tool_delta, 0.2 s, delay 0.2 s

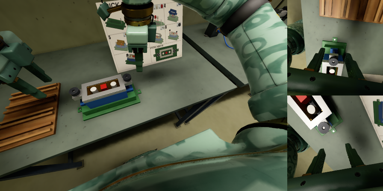R -13 221 275, 0 100 0, 2 0 100, 50. L -290 220 170, 1 100 1, -24 0 97, 50. Base. Camera 398, 0 85 53, 100 0 0

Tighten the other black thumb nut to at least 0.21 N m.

R477509496500500500500 L524497495500500500500
